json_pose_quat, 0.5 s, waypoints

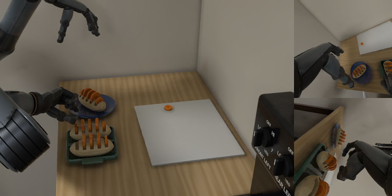R 428 -124 995, 76 -42 -49, 52 85 8, 20, tips 17 21 107, 26 71 109, 6 44 75, -13 40 67. L 505 6 1188, 0 0 -100, -100 0 0, 96, tips 17 13 122, 29 -106 123, 6 -107 125, -18 -107 121. Base. Camera 26 -1090 1637, 48 72 -50, 83 -56 0
{"right": {"position": [0.428, -0.124, 0.995], "rotation": [0.493, 0.252, 0.827, -0.102], "gripper": 0.020, "thumb": [0.017, 0.021, 0.107], "index": [0.026, 0.071, 0.109], "middle": [0.006, 0.044, 0.075], "ring": [-0.013, 0.040, 0.067]}, "left": {"position": [0.505, 0.006, 1.188], "rotation": [0.000, -0.707, 0.707, 0.000], "gripper": 0.096, "thumb": [0.017, 0.013, 0.122], "index": [0.029, -0.106, 0.123], "middle": [0.006, -0.107, 0.125], "ring": [-0.018, -0.107, 0.121]}, "base": [0.000, 0.000, 0.000]}

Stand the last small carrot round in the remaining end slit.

{"right": {"position": [0.539, -0.134, 1.008], "rotation": [0.262, 0.440, 0.852, -0.105], "gripper": 0.021, "thumb": [0.017, 0.020, 0.107], "index": [0.026, 0.072, 0.109]}, "left": {"position": [0.505, 0.006, 1.187]}}
